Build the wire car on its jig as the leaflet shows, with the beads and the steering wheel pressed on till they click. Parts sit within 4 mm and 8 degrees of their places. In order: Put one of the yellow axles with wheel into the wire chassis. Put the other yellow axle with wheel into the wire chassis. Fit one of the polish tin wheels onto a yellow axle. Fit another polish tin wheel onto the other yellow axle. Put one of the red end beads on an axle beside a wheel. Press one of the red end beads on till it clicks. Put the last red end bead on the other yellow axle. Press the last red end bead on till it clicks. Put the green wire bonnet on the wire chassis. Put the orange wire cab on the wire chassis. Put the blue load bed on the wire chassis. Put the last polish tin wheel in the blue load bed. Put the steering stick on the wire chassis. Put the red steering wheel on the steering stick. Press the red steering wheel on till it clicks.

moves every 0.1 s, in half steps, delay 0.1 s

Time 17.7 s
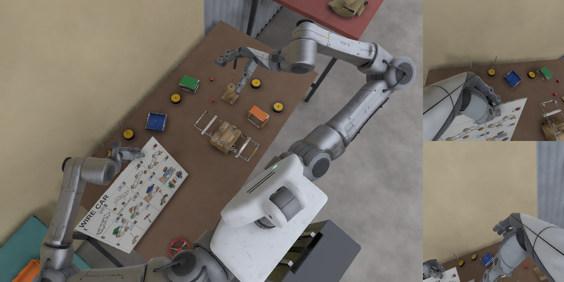C568 R518675380431564467457500590103t509490633i525612635m506613635r489613631e648669376 L433737331566570525571451450000t517458634i528445636m507444634r488444632e397706221

L456498462t503472487i493518491r501505498
L474498475t503472487m500504498
Lt503472487i493519491
Lt503472487
Lt503472487
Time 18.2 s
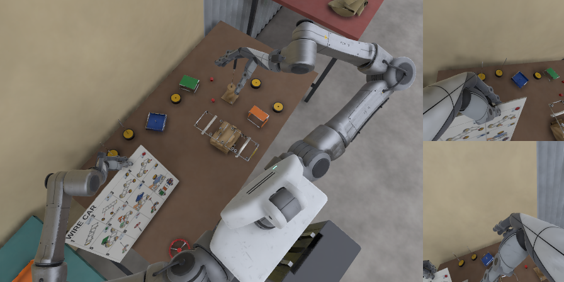C568 R518675380431564467457500590103t509490633i525612635m506613635r489613631e648669376 L425737325567570525571451450000t517458634i527445636m506444634r489445632e398705214

Lt503472487
Lt503472487
Rm500499500 Lt503472487
Ri497500500m499484499r500491501 Lt503472487
Ri494500500m498457486r499460495 Lt503472487
Ri493500500m500442462r500435467 Lt503472487r500506497
Ri495500500m502457450r500447446 Lt503472487
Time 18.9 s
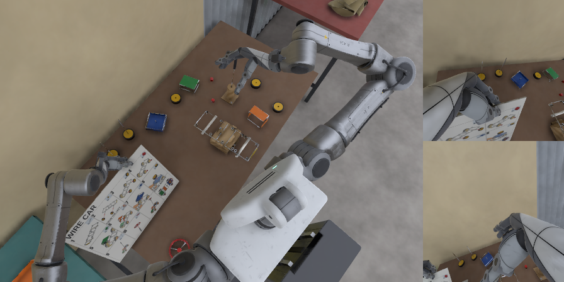C568 R518675380431564467457500590089t509490633i520612635m505578627r488583629e648669376 L425737325566570525571451450000t517458634i526444636m506444634r489444632e398705214

Rm502481463r502476453 Lt503472487
Rr501496477 Lt503472487r500505498
Rm500499495r501499493 Lt503472487
Rr500500495 Lt503472488
Lt503472488
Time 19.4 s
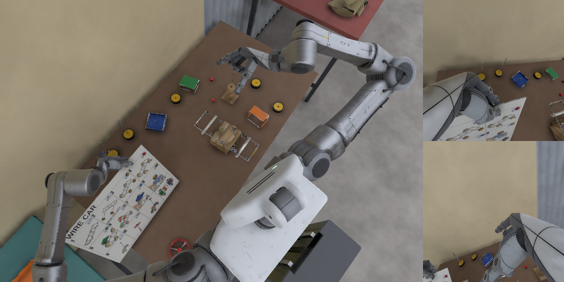C568 R518675380431564467457500590073t509490633i517612634m507547581r489543574e648669376 L425737325567570525571451450000t517458634i526444636m506444634r489444632e398705214

Lt503472488r500506497
Re494512511 Lt503472488
Re490520517 Lt503472487
Re488522519 Lt503472487
Re491524518 Lt503472487i494520491
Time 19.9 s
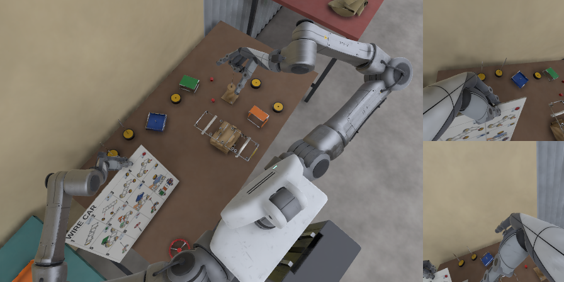C568 R518675380431564467457500590073t509490633i517612634m507547580r489543571e646673378 L425737325566570525571451450000t517458634i526445636m506444634r489445632e398705214

Re488524519 Lt503472487
Re485522519 Lt503472487
Re484524521 Lt503472487
Re479530524 Lt503472487
Re476530525 Lt503472487
